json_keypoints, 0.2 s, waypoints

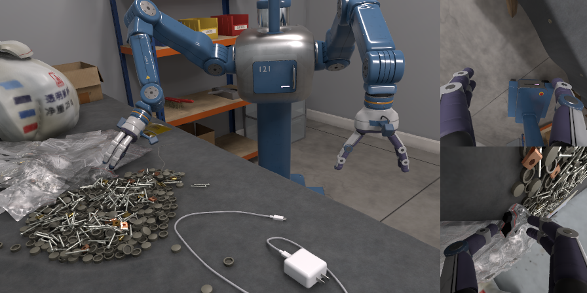R 610 -467 34, 68 -40 -62, 73 35 58, 48, tips 0 -35 144, 12 31 146, -12 30 147. L 659 226 54, 0 0 -100, 0 -100 0, 126, tips 0 75 145, 12 -74 147, -12 -74 147. Camera 1449 -13 450, -91 -15 -40, -13 99 -7
{"right": {"points": [528.5, -419.3, 108.3, 585.0, -479.2, 14.5, 635.1, -455.1, 54.2], "thumb": [0.0, -35.2, 143.8], "index": [11.5, 30.9, 146.5], "middle": [-11.5, 29.6, 146.5]}, "left": {"points": [658.9, 225.4, 174.1, 658.8, 152.5, 54.0, 658.7, 298.6, 54.2], "thumb": [0.0, 75.1, 145.4], "index": [11.5, -74.1, 146.5], "middle": [-11.5, -74.1, 146.5]}}

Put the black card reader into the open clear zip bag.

{"right": {"points": [550.2, -410.7, 115.4, 586.0, -474.0, 13.2, 645.5, -465.4, 54.8], "thumb": [0.0, -39.5, 145.3], "index": [11.5, 31.0, 146.3], "middle": [-11.5, 29.8, 146.5]}, "left": {"points": [659.2, 225.2, 173.9, 659.2, 152.3, 53.8, 659.0, 298.4, 54.0]}}
